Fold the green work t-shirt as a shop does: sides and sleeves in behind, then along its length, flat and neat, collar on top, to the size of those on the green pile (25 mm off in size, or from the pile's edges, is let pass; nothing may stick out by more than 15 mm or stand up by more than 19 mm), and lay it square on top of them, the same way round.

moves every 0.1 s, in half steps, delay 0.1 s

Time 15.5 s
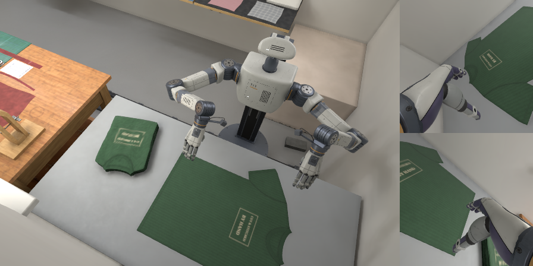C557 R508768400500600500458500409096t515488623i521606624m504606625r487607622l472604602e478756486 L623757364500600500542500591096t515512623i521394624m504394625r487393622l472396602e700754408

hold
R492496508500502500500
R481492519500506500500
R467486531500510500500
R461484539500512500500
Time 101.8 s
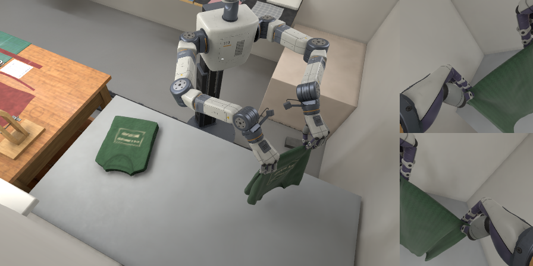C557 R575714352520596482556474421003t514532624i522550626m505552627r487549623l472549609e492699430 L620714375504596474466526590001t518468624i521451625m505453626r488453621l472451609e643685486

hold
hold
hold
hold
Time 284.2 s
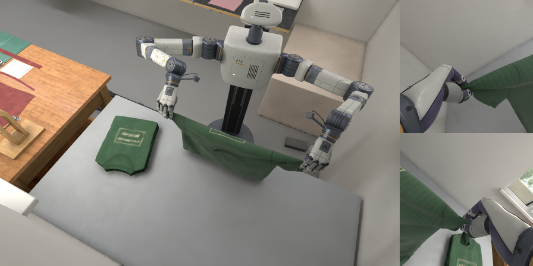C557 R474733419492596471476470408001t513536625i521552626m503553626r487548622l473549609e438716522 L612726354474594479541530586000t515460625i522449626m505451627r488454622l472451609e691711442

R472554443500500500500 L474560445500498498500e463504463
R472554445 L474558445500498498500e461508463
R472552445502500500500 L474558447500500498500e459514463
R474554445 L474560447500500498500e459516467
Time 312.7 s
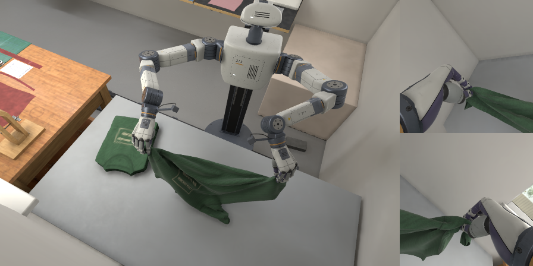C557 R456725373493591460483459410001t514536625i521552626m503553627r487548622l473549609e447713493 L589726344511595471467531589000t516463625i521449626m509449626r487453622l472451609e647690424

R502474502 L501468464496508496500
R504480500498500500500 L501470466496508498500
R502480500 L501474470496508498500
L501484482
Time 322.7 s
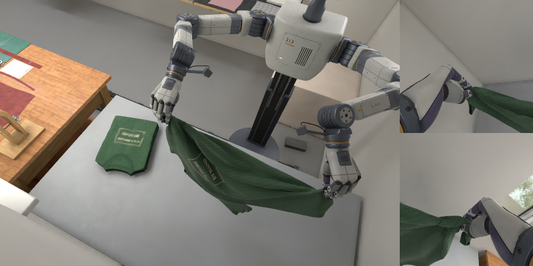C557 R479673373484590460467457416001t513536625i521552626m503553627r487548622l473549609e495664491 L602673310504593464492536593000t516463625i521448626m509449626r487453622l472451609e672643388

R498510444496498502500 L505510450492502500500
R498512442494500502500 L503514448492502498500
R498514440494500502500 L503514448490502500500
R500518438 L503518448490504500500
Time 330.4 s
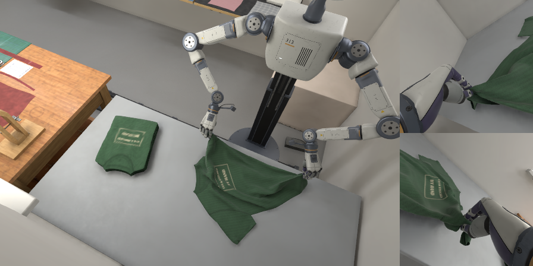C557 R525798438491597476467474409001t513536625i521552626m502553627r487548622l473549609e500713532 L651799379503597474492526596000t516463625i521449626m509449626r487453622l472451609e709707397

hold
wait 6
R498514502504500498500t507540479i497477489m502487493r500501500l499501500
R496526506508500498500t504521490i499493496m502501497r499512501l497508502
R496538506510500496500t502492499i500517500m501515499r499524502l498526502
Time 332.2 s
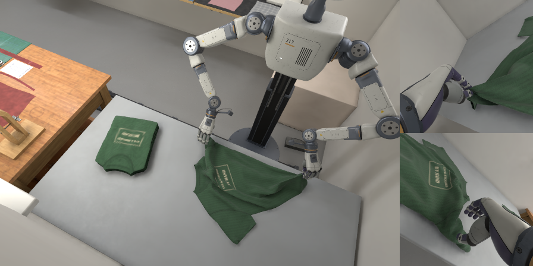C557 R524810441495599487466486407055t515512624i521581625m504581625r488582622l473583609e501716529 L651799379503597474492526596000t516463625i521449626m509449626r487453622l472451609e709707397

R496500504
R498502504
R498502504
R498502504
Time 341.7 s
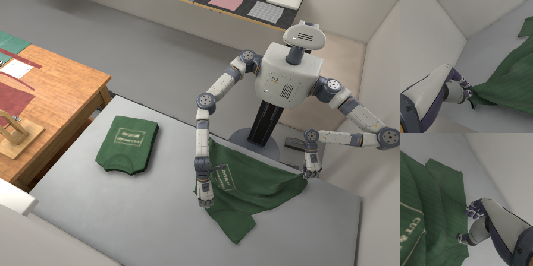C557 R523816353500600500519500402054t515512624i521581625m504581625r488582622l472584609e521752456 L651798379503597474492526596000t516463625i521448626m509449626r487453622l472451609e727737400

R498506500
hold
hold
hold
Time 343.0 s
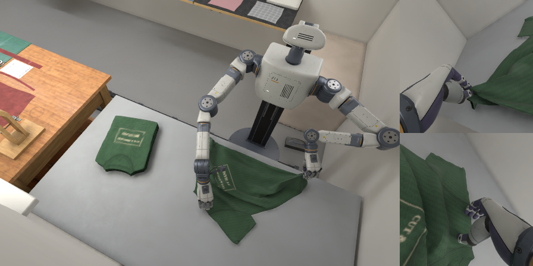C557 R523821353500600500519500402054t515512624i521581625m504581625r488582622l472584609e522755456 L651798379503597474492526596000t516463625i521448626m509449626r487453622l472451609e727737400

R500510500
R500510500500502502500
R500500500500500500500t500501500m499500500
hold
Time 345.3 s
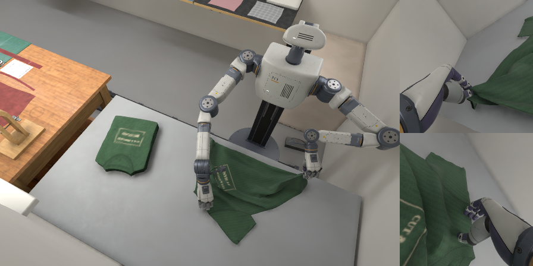C557 R523821353500600500519500402047t515515624i521577625m504577625r488576622l472579609e523755456 L651798379503597474492526596000t516463625i521448626m509449626r487453622l472451609e727737400

Ri500495500m500496500r500495500
Rt501505500i500495500m500496500r500495500l500495500
Ri500495500m500496500r500495500l500495500
R498508502t500505500i500495500m500496500r500495500l500495500
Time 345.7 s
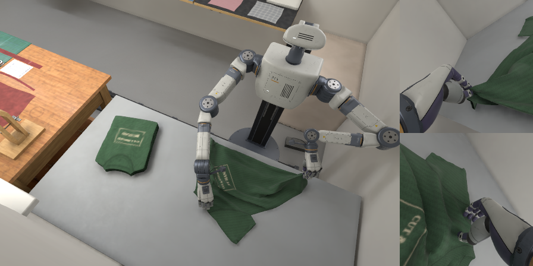C557 R523821353500600500519500402040t515517625i521571625m504572625r488570622l472573609e523755455 L651798379503597474492526596000t516463625i521448626m509449626r487453622l472451609e727737400

Rt500506500i500495500m499496500r500494500l500495500
Rt500506500i500495500m499496500r500495500l500495500
Rt500506500i500495500m500496500r500494500l500495500
Rt501507500i500495500m500496500r500494500l500494500
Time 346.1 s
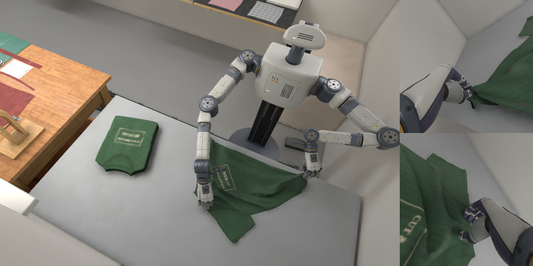C557 R523821353500600500519500402030t514521625i521566625m504567625r488563622l472567609e523755456 L651798379503597474492526596000t516463625i521448626m509449626r487453622l472451609e727737400

Rt501507500i500495500m500496501r500494500l500494500
R500510500t501507500i500495500m500496501r500494500l500494500
Rt500507500i500495500m500495500r500494500l501494500
Rt500507500i500494500m500494500r500494500l501494500
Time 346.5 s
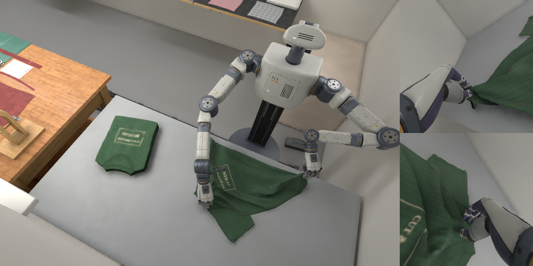C557 R523821353500600500519500402019t515527625i521560626m504562626r488556622l472559609e523755456 L651798379503597474492526596000t516463625i521448626m509449626r487453622l472451609e727737400

R498510500t500508500i500494500m500494500r500494500l500494500
Rt500508500i500494500m500494500r500494499l500494500
R498510500t500508499i500493499m500494499l500494500
Ri500493499m500494500
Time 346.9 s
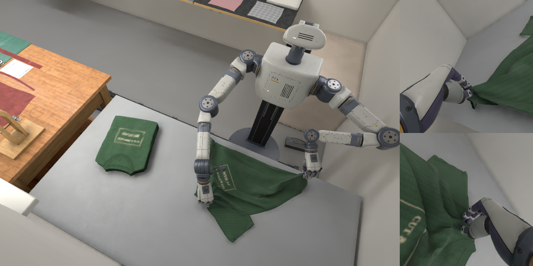C557 R523821353500600500519500402006t515533626i522555626m504555626r488549622l472552610e523755456 L651798379503597474492526596000t516463625i521448626m509449626r487453622l472451609e727737400

Rt500503499i499493498m500494500
Ri499497499m500494500r500499500
R498508502t501515496i499492497m500497498
Rt504531488i498485493m501494495
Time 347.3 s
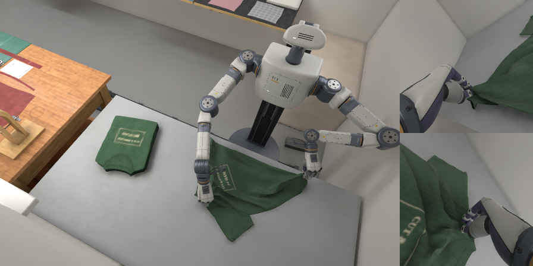C557 R523821353500600499519499402003t514532626i521552626m504550626r488547621l472549610e523755456 L651798379503597474492526596000t516463625i521448626m509449626r487453622l472451609e727737400

R498510502t506544478i497477489m501490493
Rt507545475i498475488m501488493
hold
Ri498474487
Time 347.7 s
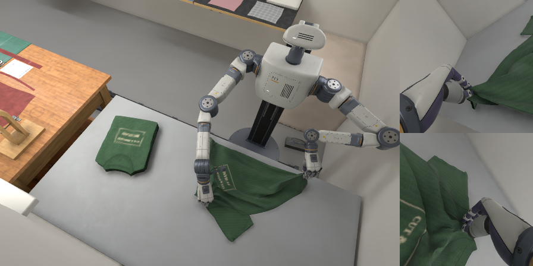C557 R523821353500600500519500402001t514535625i521552626m501551625r488548622l472549609e523755456 L651798379503597474492526596000t516463625i521448626m509449626r487453622l472451609e727737400

hold
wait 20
R498496500500504502500 L498490488500502500500
R496482502498506502500 L497480478500504500500
R496468502496508500500t507544475 L495472470500506500500
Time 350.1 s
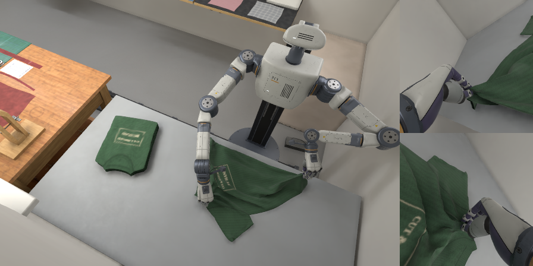C557 R523820353499600500518500402001t514536625i521552626m501551625r487548622l472549610e521754457 L651797378502597474493526596000t516463625i521448626m509449626r487453622l472451609e728736401

R496458504496508500500 L495470468500506500500
R494454504496508500500 L495466464500508500500
R492452504496510500500 L495466462500508500500
R492448506496510500500 L491464458500508500500
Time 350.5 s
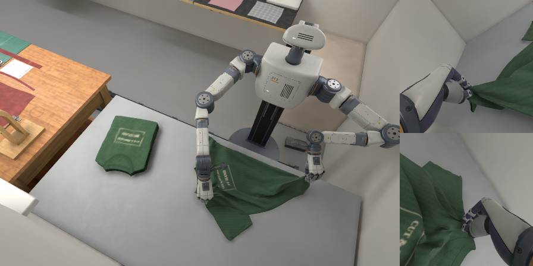C557 R522812354499600497512497401001t514536625i521552626m501551625r487548622l472549609e516749460 L650791371501597474498526597000t516462625i521448626m509449626r487453622l472451609e730733403

R488444506496510500500 L491462454500510500500
R486442508496512500500e475462519 L491458450500510500500
R486440510496512500500 L491458450498510502500
R484438510496512500500 L489456448498510502500
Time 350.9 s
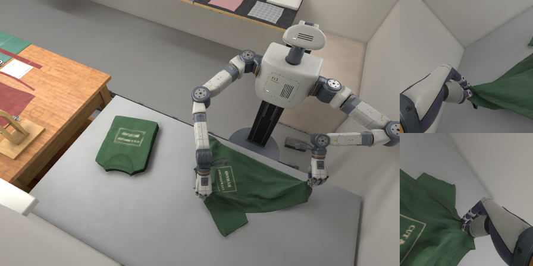C557 R520801355498600494504494400001t514536625i521552626m501551626r487548622l472549609e510742464 L647783362500597474504526597000t516462625i521448626m509449626r487453622l472451609e732731404

R482438511496512500500 L486456446500510500500e498480498
R482436511494514500500 L484456444500512500500e492480494
R478436513494514500500 L484456444500512500500e492480494
R478434515494514500500 L486454444500512500500e490488492
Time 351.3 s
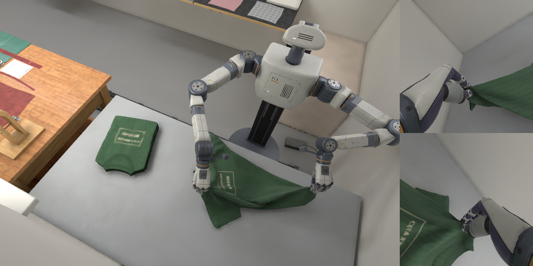C557 R516787357497599490495490401001t514536625i521552626m501551626r487548622l472549609e506736469 L644774351497597475512526596000t517462625i521448626m509449626r487453622l472451609e731727403

R478436515496514502500 L486454444500510500500e488486490
R478432515494514502500 L484454440498512502500
R478436515494514500500 L482454442498512502500
R476434515494514500500 L482454442500512500500
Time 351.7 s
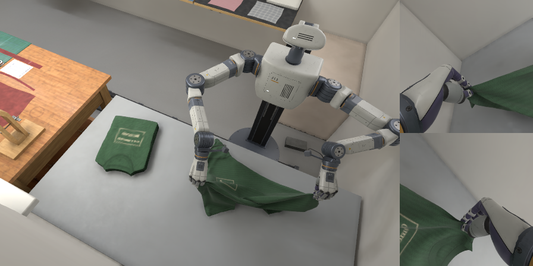C557 R512774360495599486486486402001t513536625i521552626m501552626r487548622l472549609e503730473 L641765339495597475519526595000t517462625i521448626m509449626r487453622l472451609e728724401

R476436515496512500500 L482452444500510500500
R474438515496512500500e491470520 L484454444498510500500
R476440515496512500500e493466518 L484456446498510500500
R478440515494514502500 L485456448500510500500
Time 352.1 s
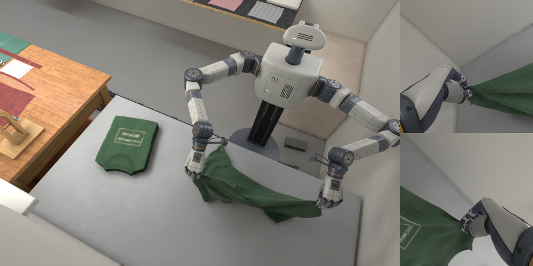C557 R507761363494598483477482404001t513536625i521552626m501552626r487548622l472549609e501724477 L638755327493597475526526593000t517462625i521448626m509449626r487453622l472451609e722721397

R478442515494514502500 L485458450500510502500
R478444513496512500500 L485458452498510502500
R478448513496510500500m504487493 L485460456498510500500
R480450511496510500500 L487462458500508500500
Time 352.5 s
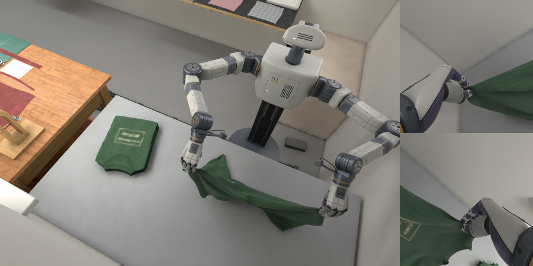C557 R502749366491598480468479408001t513536625i521552626m501552626r487548622l472549609e500720479 L634747317491597476533526591000t517462625i521448626m509449626r487453622l472451609e716719394

R482452511496510500500 L487464462500508500500e470480487
R484456508496510500500 L487464466500508500500
R484458508496508502500 L489464468498508500500
R488464506496508502500 L489470472498506500500
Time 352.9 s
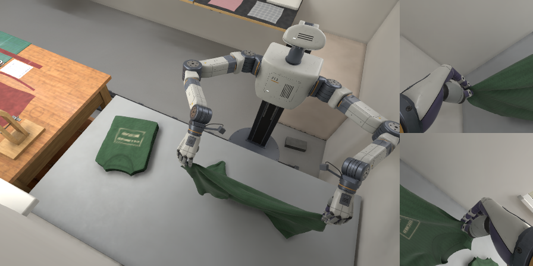C557 R499740368490597478462476411001t513536625i521552626m502552626r487549622l472549609e500716481 L631739310490597477538525589000t517462625i521448626m509449626r487453622l472451609e710715392

R490468506498508500500 L491474476500504500500
R494480504 L496484486500502500500
hold
hold
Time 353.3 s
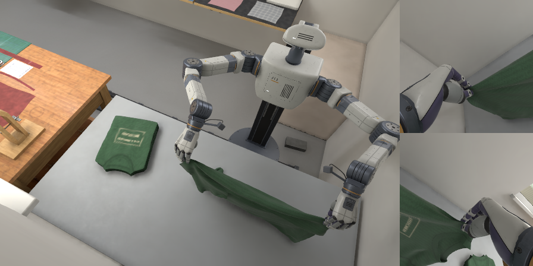C557 R497735369489597477459475413001t513536625i521552626m502552626r487549622l472549609e500715481 L630735306489597477541525588000t517462625i521448626m509449626r487453622l472451609e707714390

hold
L500500500
hold
hold
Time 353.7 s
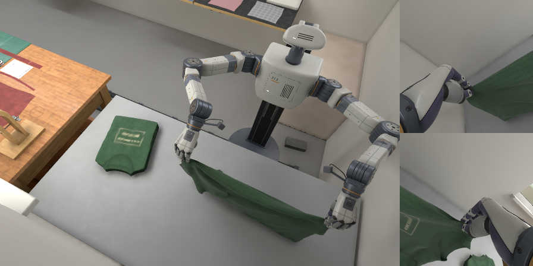C557 R497735369489597477459475413001t513536625i521552626m502552626r487549622l472549609e500715481 L630735306489597477540526588000t517462625i521448626m509449626r487453622l472451609e707714390

R498500502
hold
hold
hold
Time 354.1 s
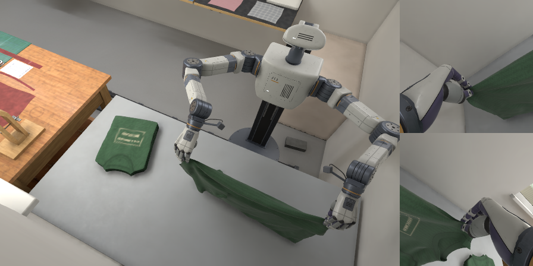C557 R496735369489597477459475413001t513536625i521552626m502552626r487549622l472549609e500715481 L630735306489597477540526588000t517462625i521448626m509449626r487453622l472451609e707714390

hold
hold
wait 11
R500496500 L500496500
R500486500e500482502 L500486500e500486500
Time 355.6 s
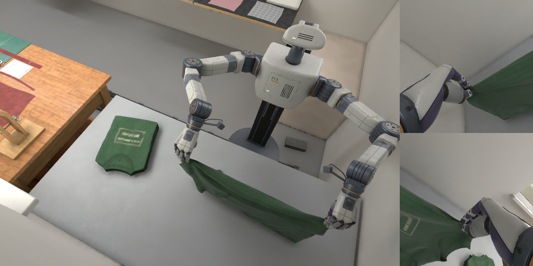C557 R496735369489597477459475412001t513536625i521552626m502552626r487549622l472549609e500715481 L630735306489597477540526588000t517462625i521448626m509449626r487453622l472451609e707714390

R500474500e500470502 L500474500e500472500
R500464500e500460502 L500464502e500462500
R500456502e500458502 L500456502e500458500
R500446500e500452500 L500446500e498452500
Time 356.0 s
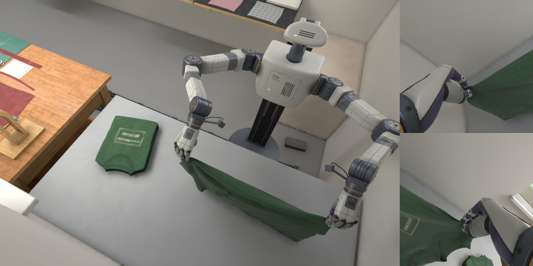C557 R496729369489597477459475412001t513536625i521552626m502552626r487549622l472549609e500707481 L630729306489597477540526588000t517462625i521448626m509449626r487453622l472451609e707707390

R500442500e500448500 L500442500e498448500
R500446500e500450500 L500446500e498450500
R500446502e500450502 L500446500e500450500
R500452502e500452502 L500452500e500452500
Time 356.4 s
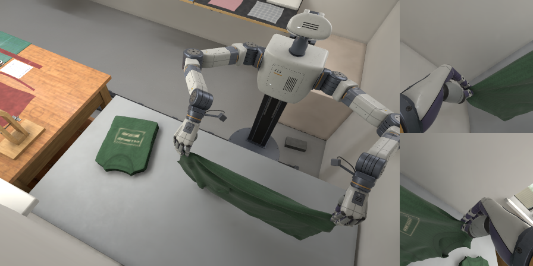C557 R496717369489597477459475412001t513536625i521552626m502552626r487549622l472549609e500697481 L630718306489597477540526588000t517462625i521448626m509449626r487453622l472451609e706697390

R500452500e500452502 L500452500e500452500
R500454500e500454502 L500454500e500454500
R500454500e500454502 L500452500e500452500
R500454500e500454502 L500454502e500454500
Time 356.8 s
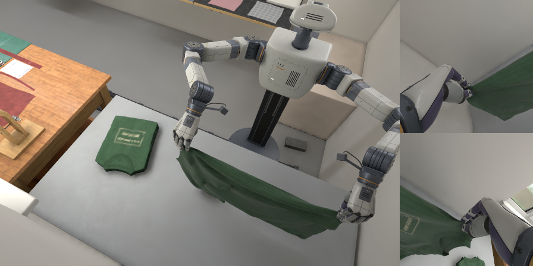C557 R496708369489597477459475412001t513536625i521552626m502552626r487549622l472549609e500687481 L630708306489597477540526588000t517462625i521448626m509449626r487453622l472451609e706687390

R500456500e500456502 L500456502e502456500
R500454500e500456502 L502454500e502456500
R500454500e498454502 L502454500e500452500
R500452500e500452502 L500452500e500450500
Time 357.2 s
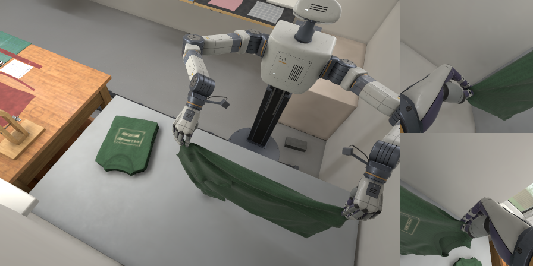C557 R496698369489597477459475412001t513536625i521552626m502552626r487549622l472549609e500678481 L630699306489597477540526588000t517462625i521448626m509449626r487453622l472451609e706678390

R500452502e500452502 L500452500e500452500
R500450502e500452502 L500450500e500452500
R500454500e500454502 L500454500e500454500
R500456500e500456502 L500456502e502456500
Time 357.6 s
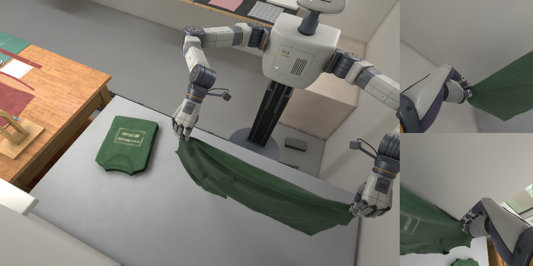C557 R496689369489597477459475412001t513536625i521552626m502552626r487549622l472549609e500668481 L630689306489597477540526588000t517462625i521448626m509449626r487453622l472451609e706668390

R500462500e498458502 L500462500e502458500
R500468500e498462504 L500470500e504462500
R500480500e498476502 L502482500e500476500
Le502490502
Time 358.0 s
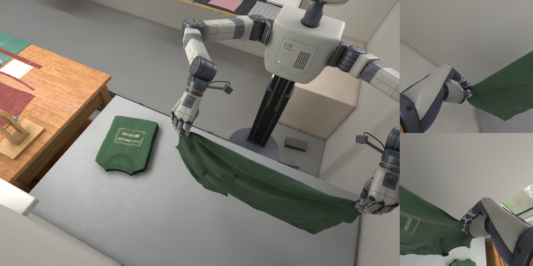C557 R496681369489597477459475413001t513536625i521552626m502552626r487549622l472549609e500660481 L630682306489597477541526588000t517462625i521448626m509449626r487453622l472451609e707660390

hold
hold
hold
hold
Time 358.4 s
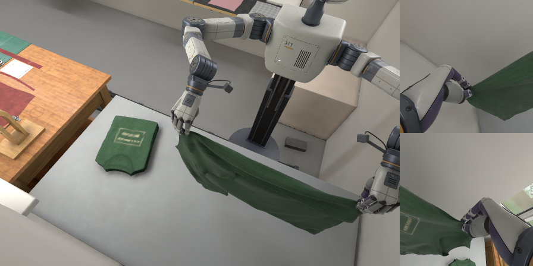C557 R496681369489597477459475412001t513536625i521552626m502552626r487549622l472549609e500660481 L630682306489597477540526588000t517462625i521448626m509449626r487453622l472451609e707660391

R500498502
hold
L500498500
hold
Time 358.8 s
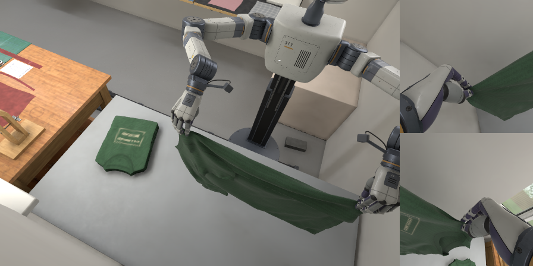C557 R496681369489597477459475412001t513536625i521552626m502552626r487549622l472549609e500660481 L630681306489597477540526588000t517462625i521448626m509449626r487453622l472451609e707660391

R500500500498500500500
R496498492 L496496490498502500500
R489496480496498502500 L491494478496502502500
R483494468492498504500 L489494466494502504500
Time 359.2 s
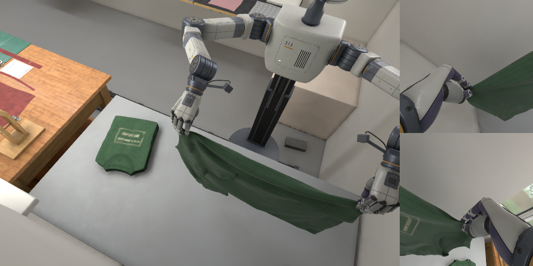C557 R496681368488596476459474413001t513536625i521552626m502552626r487549622l472549609e501661480 L629681304489596476541526587000t517462625i521448626m509449626r487453622l472451609e705660390

R477496461492498504500 L487496458492502504500
R475496455490498504500 L485498452490502504500
R475496453490498504500 L481496451490502504500
R475496451488498504500 L483496448490502504500
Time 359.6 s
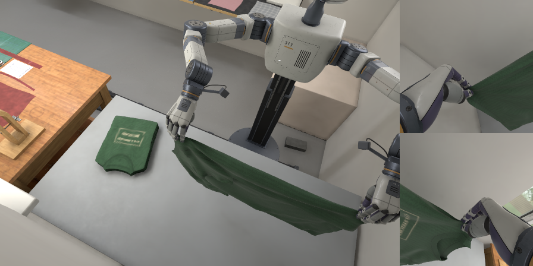C557 R491680359486595471461468414001t513536625i521552626m502552626r487549622l472549609e503662475 L626680296486595471541532585000t517462625i521448626m509449626r487453622l472451609e699662387

R473496449488498504500t508544476 L481496449488504504500
R473502451488498504500e523504465 L482500446488504506500
R475502451488498504500 L480500447488502506500
R475502453490498504500 L483502450490502504500i497527486
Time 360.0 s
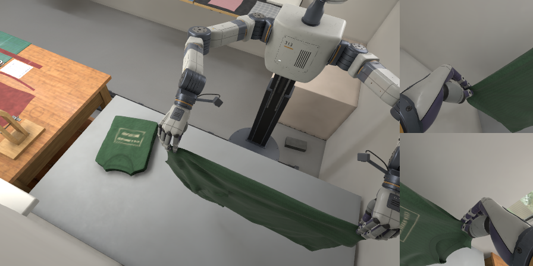C557 R486680349484592463464460416001t513536625i521552626m502552626r487549622l472549609e508664467 L622680285481592465542540582000t517462625i521448626m509449626r487453622l472451609e689663385

R477504457490498504500 L483504454490502504500
R479504463490498504500 L487504460492502504500
R483504470492498504500 L489504466492502502500
R489502480 L493500480
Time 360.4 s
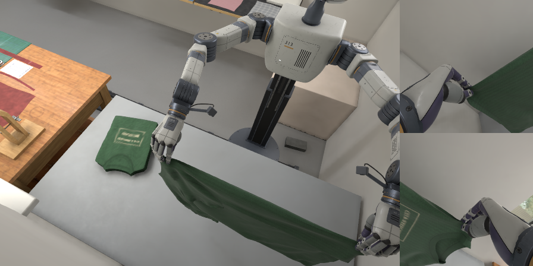C557 R481680340483589457467454418001t513536625i521552626m502553626r487549622l472549609e515666459 L618681275478589460542545579000t517462625i522448626m509449626r487453622l472451609e678666383

hold
L500498500
hold
hold
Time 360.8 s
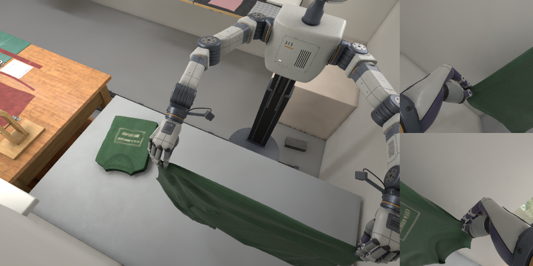C557 R480681338482588456467453418001t513536625i521552626m502553626r487549622l472549609e517666457 L618681273478588459542547578000t517462625i522448626m509449626r487453622l472451609e676666383

hold
hold
L502500500
hold
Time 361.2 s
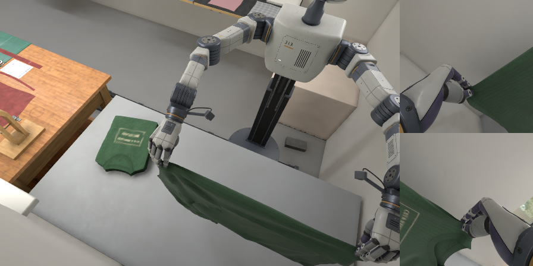C557 R480681338482588456467453418001t513536625i521552626m502553626r487549622l472549609e517666457 L617681273478588459542547578000t517462625i522448626m509448626r487453622l472451609e676666383

R500498502
hold
hold
hold
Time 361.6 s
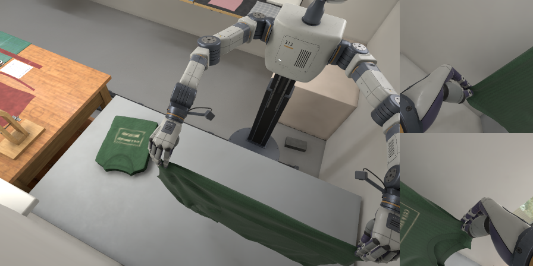C557 R480681338482588456467453418001t513536625i521552626m502553626r487549622l472549609e517666457 L618681274478588459542547578000t517462625i522448626m509448626r487453622l472451609e676666383

hold
hold
hold
hold
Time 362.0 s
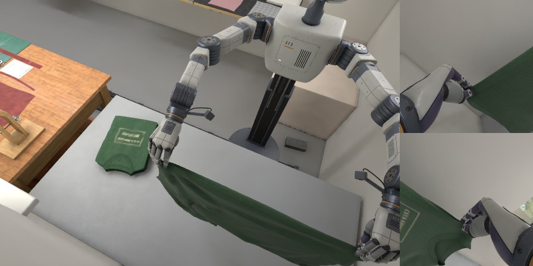C557 R480681338482588456467453418001t513536625i521552626m502553626r487549622l472549609e517666457 L618681273478588459542547578000t517462625i522448626m509448626r487453622l472451609e676666383

hold
hold
hold
hold
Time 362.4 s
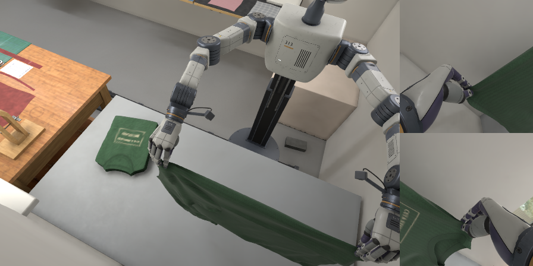C557 R480681338482588456467453418001t513536625i521552626m502553626r487549622l472549609e517666457 L618681274478588459542547578000t517462625i522448626m509448626r487453622l472451609e676666383

hold
hold
hold
hold
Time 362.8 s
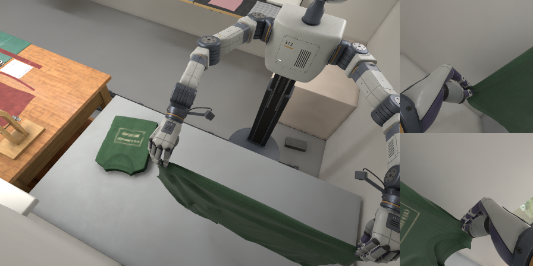C557 R480681338482588456467453418001t513536625i521552626m502553626r487549622l472549609e517666457 L618681274478588459542547578000t517462625i522448626m509448626r487453622l472451609e676666383

hold
hold
hold
hold
